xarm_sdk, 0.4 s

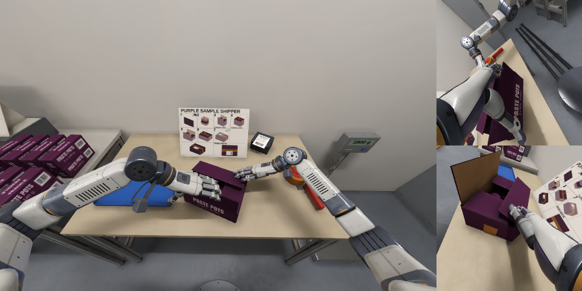R 494 -167 97, -26 14 -95, 42 91 2, 30, tips 56 104 74, 30 141 99, 4 156 99, -18 145 97, -40 121 88. L 366 83 210, 0 -5 -100, -5 100 -5, 96, tips 15 36 106, 21 -130 107, 4 -130 108, -13 -131 104, -31 -125 83. Base. Head 0 43. Camera 132 2 689, 73 0 -68, 0 -100 0
right.set_servo_cartesian([493.6, -167.3, 96.7, 179.0, -17.2, 155.6])
right.set_gripper_position(263)
right.move_thumb(56.4, 103.7, 74.3)
right.move_index(29.6, 141.2, 98.9)
right.move_middle(4.1, 155.7, 99.0)
right.move_ring(-18.1, 145.0, 97.3)
right.move_little(-39.6, 120.8, 87.9)
left.set_servo_cartesian([365.6, 82.6, 210.4, -176.9, -0.3, -177.1])
left.set_gripper_position(850)
left.move_thumb(15.3, 36.5, 105.8)
left.move_index(20.6, -130.0, 107.0)
left.move_middle(3.9, -130.5, 108.5)
left.move_ring(-12.7, -131.0, 104.4)
left.move_little(-30.7, -125.3, 83.0)
base.move(0.0, 0.0, 0.0)
head.move(0.0, 42.9)

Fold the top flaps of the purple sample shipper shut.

right.set_servo_cartesian([490.7, -172.0, 88.1, 181.5, -17.6, 155.5])
right.set_gripper_position(131)
right.move_thumb(56.1, 104.1, 74.4)
right.move_index(24.1, 130.7, 108.9)
right.move_middle(3.7, 145.6, 110.1)
right.move_ring(-18.1, 144.9, 97.4)
right.move_little(-39.8, 121.3, 87.0)
left.set_servo_cartesian([348.5, 88.4, 208.6, -176.7, -0.4, -174.3])
left.move_thumb(14.5, 36.7, 106.1)
left.move_middle(3.9, -130.4, 108.5)
left.move_ring(-12.6, -130.7, 104.8)
left.move_little(-31.0, -125.7, 82.3)
base.move(-0.1, 0.0, 0.0)
head.move(0.1, 42.9)
